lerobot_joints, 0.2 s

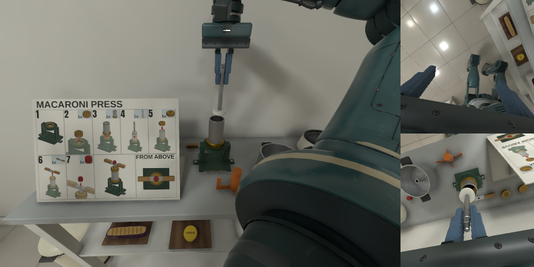R joints 5 135 17 93 -42 104 60, 331 -385 315, 0 -1 -100, 72 70 -1, 12. L joints -9 133 46 103 -39 104 -138, 323 263 310, 0 0 -100, 0 -100 0, 110. Torso joints 255. Base. Head -45 32. Camera 93 -63 385, 60 -60 -53, -71 -71 0
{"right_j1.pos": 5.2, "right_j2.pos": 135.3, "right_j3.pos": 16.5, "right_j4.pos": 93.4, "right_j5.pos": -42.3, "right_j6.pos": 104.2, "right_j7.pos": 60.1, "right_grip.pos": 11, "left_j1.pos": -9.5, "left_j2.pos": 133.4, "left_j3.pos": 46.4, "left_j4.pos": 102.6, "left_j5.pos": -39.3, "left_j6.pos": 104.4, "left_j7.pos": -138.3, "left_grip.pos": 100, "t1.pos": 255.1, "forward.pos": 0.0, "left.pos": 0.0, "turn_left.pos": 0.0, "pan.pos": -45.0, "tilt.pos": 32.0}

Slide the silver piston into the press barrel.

{"right_j1.pos": 4.1, "right_j2.pos": 134.1, "right_j3.pos": 17.5, "right_j4.pos": 95.2, "right_j5.pos": -42.8, "right_j6.pos": 103.0, "right_j7.pos": 56.9, "right_grip.pos": 0, "left_j1.pos": -9.5, "left_j2.pos": 133.4, "left_j3.pos": 46.4, "left_j4.pos": 102.6, "left_j5.pos": -39.2, "left_j6.pos": 104.4, "left_j7.pos": -138.3, "left_grip.pos": 100, "t1.pos": 255.3, "forward.pos": 0.1, "left.pos": -0.1, "turn_left.pos": 0.0, "pan.pos": -44.9, "tilt.pos": 32.0}
